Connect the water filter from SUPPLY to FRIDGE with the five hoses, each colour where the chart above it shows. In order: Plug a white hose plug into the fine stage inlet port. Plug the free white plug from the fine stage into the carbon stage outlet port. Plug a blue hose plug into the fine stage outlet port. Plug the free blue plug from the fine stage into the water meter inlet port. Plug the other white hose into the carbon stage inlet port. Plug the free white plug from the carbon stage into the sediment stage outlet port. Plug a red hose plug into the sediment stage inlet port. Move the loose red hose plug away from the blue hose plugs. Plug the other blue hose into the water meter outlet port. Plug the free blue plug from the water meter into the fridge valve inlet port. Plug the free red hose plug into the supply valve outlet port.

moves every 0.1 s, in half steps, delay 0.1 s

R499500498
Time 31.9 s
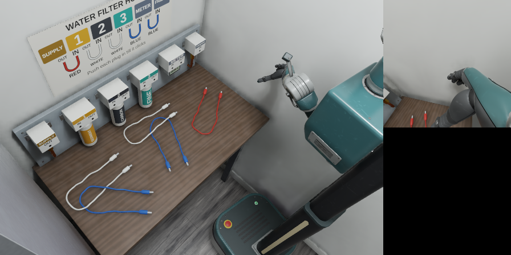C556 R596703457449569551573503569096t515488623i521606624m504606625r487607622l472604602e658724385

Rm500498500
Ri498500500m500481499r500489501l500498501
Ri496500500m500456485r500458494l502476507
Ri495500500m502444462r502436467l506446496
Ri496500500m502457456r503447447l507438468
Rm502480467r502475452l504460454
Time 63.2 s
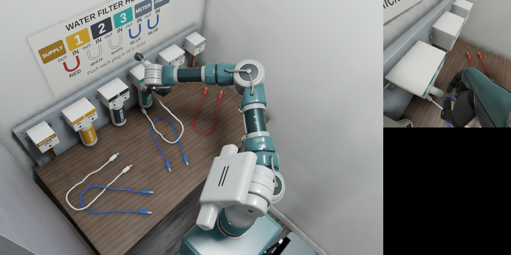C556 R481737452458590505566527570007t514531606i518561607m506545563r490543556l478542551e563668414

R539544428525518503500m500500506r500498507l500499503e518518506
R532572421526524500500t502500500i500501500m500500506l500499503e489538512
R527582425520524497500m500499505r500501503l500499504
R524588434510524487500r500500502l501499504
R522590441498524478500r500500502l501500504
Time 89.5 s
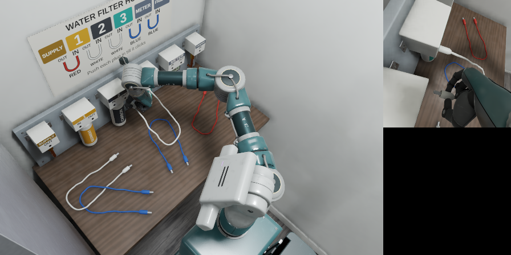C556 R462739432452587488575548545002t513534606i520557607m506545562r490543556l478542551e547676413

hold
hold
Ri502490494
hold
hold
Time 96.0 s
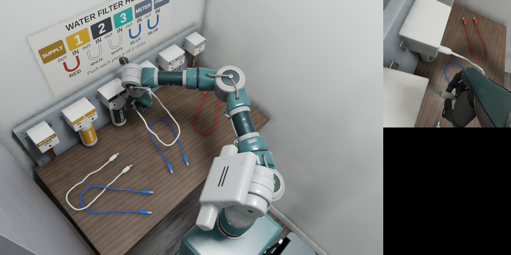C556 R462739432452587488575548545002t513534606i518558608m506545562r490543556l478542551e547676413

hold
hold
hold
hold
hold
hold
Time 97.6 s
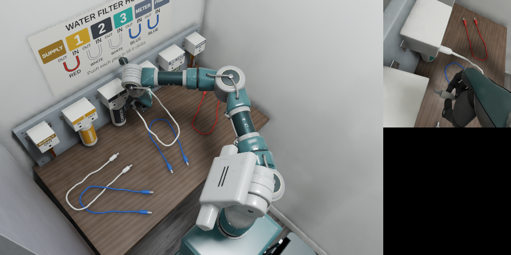C556 R462739432452587488575548547002t513534606i518558608m506545562r490543556l478542551e547676413

R501506502503488500500
R502506499503488500500
R502504499501490502500
hold
hold
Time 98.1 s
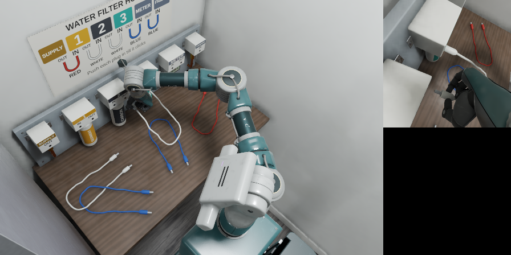C556 R462741433453587484569547555002t513534606i518558608m506545562r490543556l478542551e548677414

hold
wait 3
R499498496
hold
hold
hold
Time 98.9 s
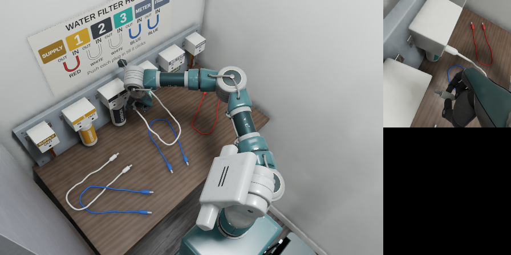C556 R462740433453587484569548555002t513534606i518558608m506545562r490543556l478542551e548677414

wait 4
R495498504502496499500
R489496512502494499500
R486496514
R486498511
R489496509
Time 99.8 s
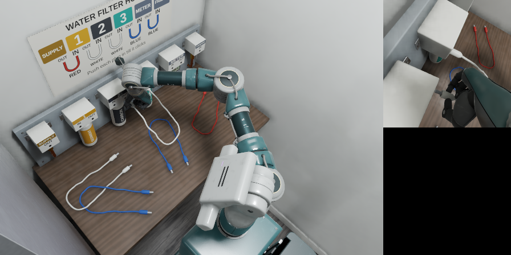C556 R460740435454587483568547557002t513534606i518558608m506545562r490543556l478542551e546678413

R492492506
hold
R499496498
hold
hold
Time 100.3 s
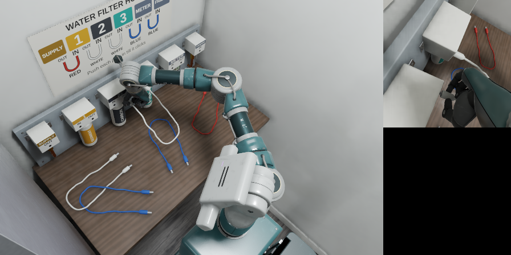C556 R459739436454587483568547557002t513534606i518558608m506545562r490543556l478542551e545678413

Rt503509495
Rt503510494i502489494
Rt504512493i503487492
R499498498t503510495i502489494
R496498501499502498500i502488493
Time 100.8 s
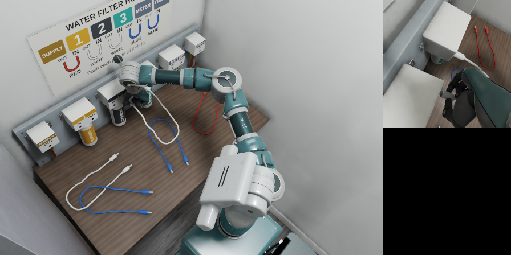C556 R459739436454587483568547557002t512535605i518558608m506545562r490543556l478542551e544678413

R493498503499506498500t504513493i503485491
R491498505498510497500t505515491i504483489
R489496506495512497500t506517489i504481487
R485496507493514495500t507519488i504479485
R485496510496514495500t508520487i505477483
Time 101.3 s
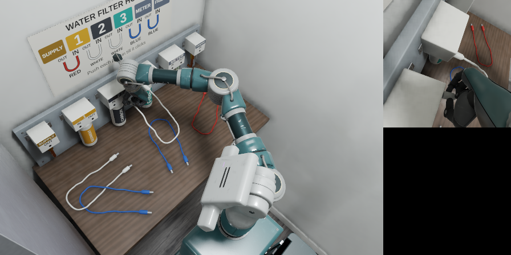C556 R458739437455588484573547550000t510536604i519558608m506545562r490543556l478542551e541678412

R482496509496512495500t509521487i505476482
R482494509498510497500t511521487
R485494507t512520488i505478483
R488494504500502500500
hold
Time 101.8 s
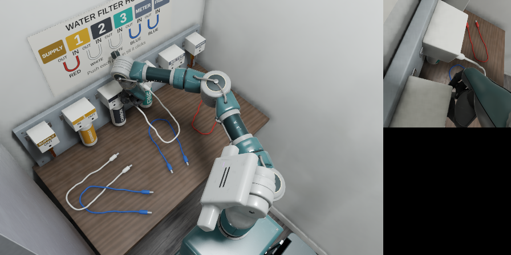C556 R456739439456589485578546543000t508538603i519557607m506545562r490543556l478542551e535679410

hold
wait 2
R486490501
R483488501
R482492499
R487498500
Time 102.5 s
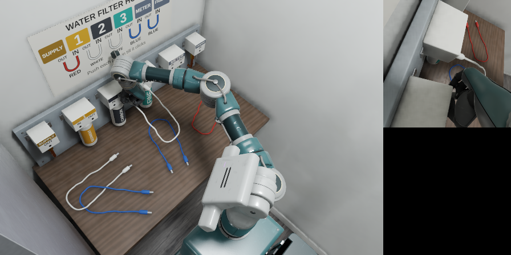C556 R455739439456589485578546542000t509538603i518558608m506545562r490543556l478542551e534679409

R493500503
R495498507
R494496505
R490494503
hold
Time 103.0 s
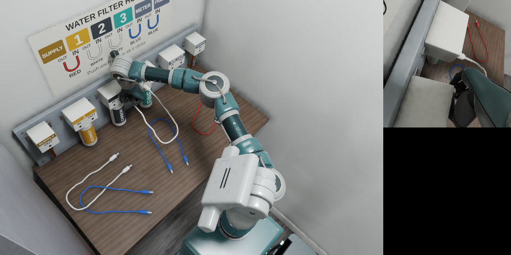C556 R455739439456589485578546542000t509538603i518558608m506545562r490543556l478542551e534679409

hold
hold
R490492503
hold
R487496503
R488500504
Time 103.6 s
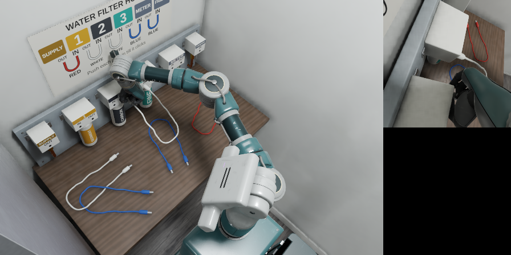C556 R455739439456589485578546542000t509538603i518558608m506545562r490543556l478542551e534679409

R491500507
R493500511
R492498509
R491496507
hold
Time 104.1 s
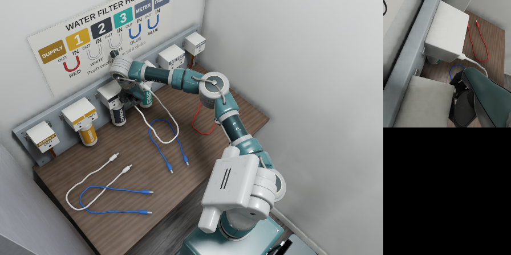C556 R455739439456589485578546542000t509538603i518558608m506545562r490543556l478542551e534680409

hold
R493496503504502505500
R494496502508504507500
R497496500513510513500
R499496498517514518500
R500496497519516521500e537486511
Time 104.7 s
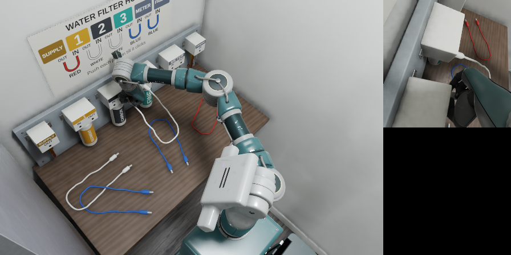C556 R455739440451587493578548541000t509538603i518558608m506545562r490543556l478542551e537679410

R502496496518514519500t511521487i506475482
R502494496515512516500
R502494496512508511500t511522486
hold
R500494497502502503500t511523485i506474481
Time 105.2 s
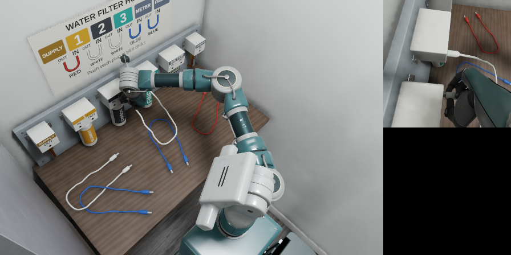C556 R455739440440580509576552540000t510537604i518558609m506545562r490543555l478542551e544676413

R500494497
hold
hold
R500498497500500500500
hold
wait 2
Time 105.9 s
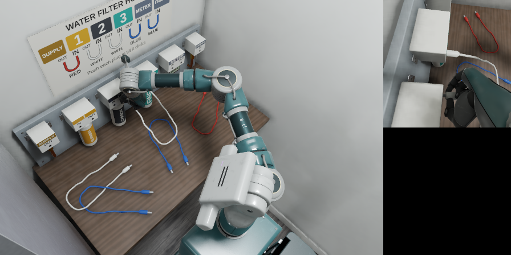C556 R455739440440580509576552539000t510537605i519558609m506545562r490543555l478542551e545676413

hold
hold
Rt511524484i506474479
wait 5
R500498497500500500500
Rt510518489i504480485m500499503r500499502l500500501
Rt508505497i501494494m500498507r500499503l501499503
Rt506494501i499506498m500499507r500499506l501498507
Rt506491502i499508499m500499510r500498506l500498505
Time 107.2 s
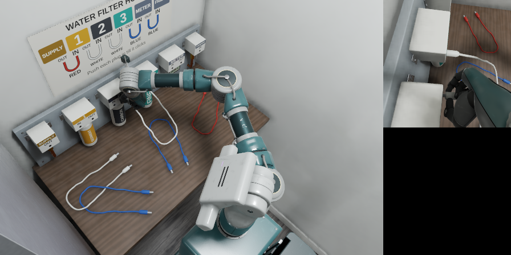C556 R455739440440580508576552539000t511536605i518559609m506544566r490542558l478541553e544676413

Rt507491502i499508499m500500509r500499504l500499503
Rt504494501i499505500m500501508r500500502l500500502
Rt502498500i500501500m499501505r500500502
Ri500499500m499501505r500500502
R499502496501498502500t502500500m499501504r500500502l500500502
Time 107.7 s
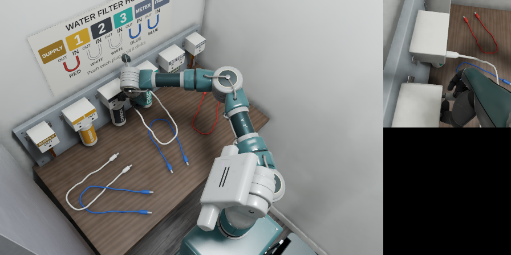C556 R456738440440580509576552539012t517528606i517567608m506543574r490541564l478539558e545676413

R501502494503494500500r500500502
R501504494502490499500m500502503
R502504493500490497500r500499501l501500500
R504504492499490498500
R504504492500490500500t499500500m500501502
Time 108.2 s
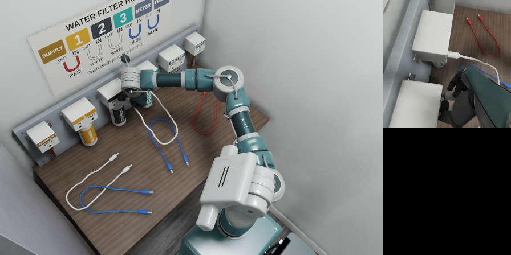C556 R456738439440580506574552544012t519528606i517566608m506544576r490541566l479539560e546676413

R504504492500490500500
R504504492500490497500m500501501
R504504492500490497500
R504502492500490497500m500501500
R505502493500490500500
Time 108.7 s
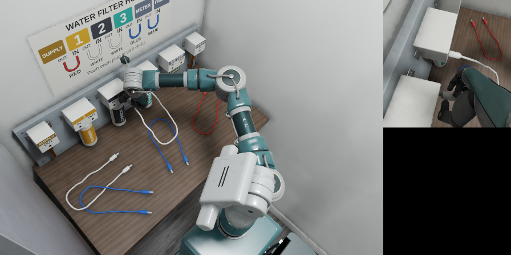C556 R457739438441581501570551550012t518528606i517566608m506544576r490540566l479539559e548676413

R503500495500490500500m500500499
R503500495500492500500
R502498493500490497500m500499499
R505498493500490497500
R503498495502492499500
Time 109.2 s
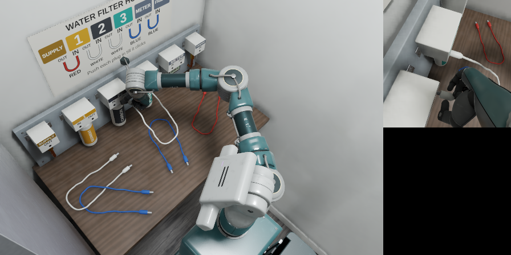C556 R458739437442581495566550556012t518528606i517566608m506544575r490540566l479539559e550677414

R502500496500496500500
R502500496500498500500
hold
R500498497
hold
hold
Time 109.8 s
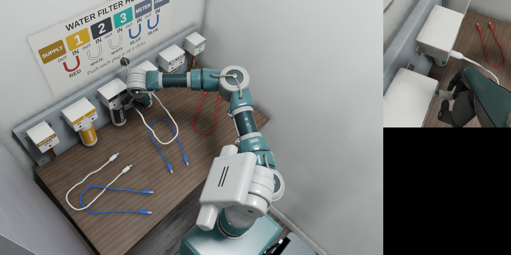C556 R458739437442582494565550558012t518528606i517566608m506544575r490540566l479539559e551677414

Rt500505500i501495500
hold
hold
Rt500501500i500495500
Rt500497500i500495500
Ri500495500
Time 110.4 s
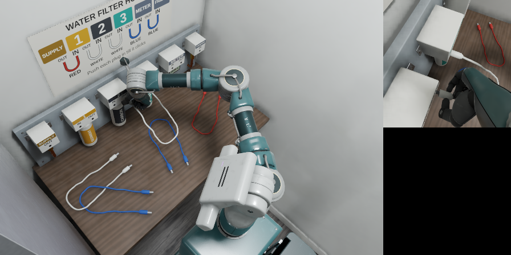C556 R458739437442582494565550558005t518532606i518561608m506544574r490540566l479539559e550677414

Rt500502499i500498499
Rt501511495i502492494m500500497r500500498l500500498
Rt502518491i503486490r500500497
Rt502518490i503484489m500500497l500500497
Rt502519490i503483490m500500497r500500497
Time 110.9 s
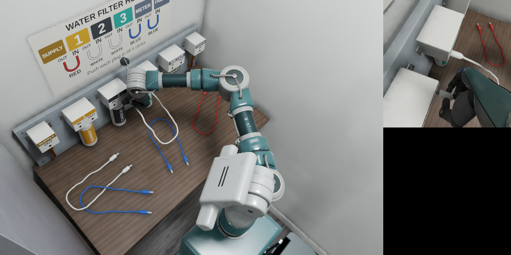C556 R458739437442582494565550558003t518533605i519557607m506544572r490540564l479539558e550677414

Rm500500497r500500497l501501498
Rm500500497l501501498
Rm500500497r500500497l501501498
hold
Rt503520487i504481487m500500497r500501497l500500498
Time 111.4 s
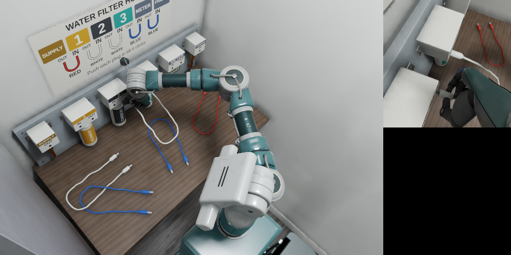C556 R458739437442582494565550558002t517534606i519557607m506544568r490540561l479540555e550677414

R497498500499504498500t504523485i505478485m500500497l500500498
R493498503496510495500t504525484i505477484r500501498
R488498507495514494500m500501498r499501498l500501498
R486498511495514494500
R483498514493514495500
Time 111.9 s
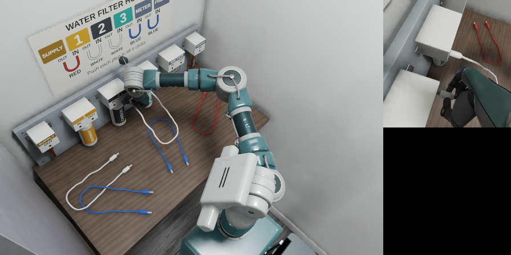C556 R458739437444583495569549553001t516535606i518557607m506544564r490541557l479541552e547677413

R481498515495514497500i506476483m500501499r500502499
R481498515498510497500
R483498514499506498500
hold
hold
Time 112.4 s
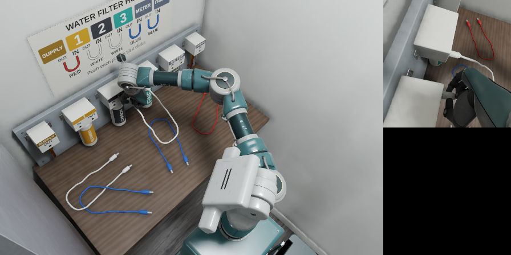C556 R457739438447585497575548544000t511536604i518557607m506545563r490543556l478542551e542677412

hold
hold
hold
hold
R496500501
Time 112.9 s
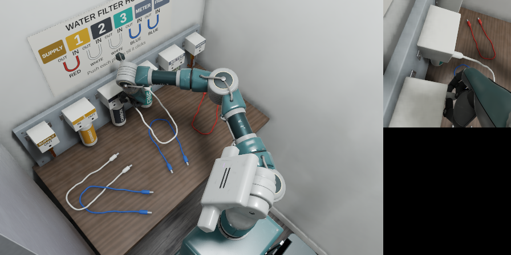C556 R456739439447585497576549544000t511536605i518557608m506545563r490543556l478542551e541677412

R500500497
R502500496
R505500493
hold
R505500493
